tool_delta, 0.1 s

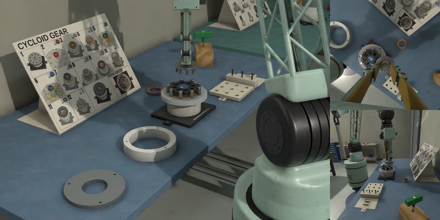R 60 476 1387, 0 100 3, 4 -3 100, 39. Base. Camera 653, -1 44 90, 100 2 0

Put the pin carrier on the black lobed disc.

R504453496503500491462 B500500500
